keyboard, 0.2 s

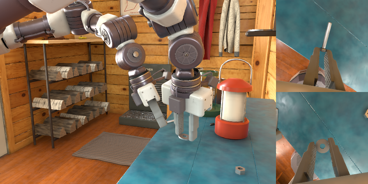R 118 242 574, 9 96 26, 71 12 -70, 28. L 75 259 691, 43 90 -5, 4 -7 -100, 13. Camera 1052, 0 22 98, 100 1 0

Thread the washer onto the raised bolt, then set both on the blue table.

R> a6 r20 s6 i2 j5 x9 L> a8 r6 s23 e3 l7 x13
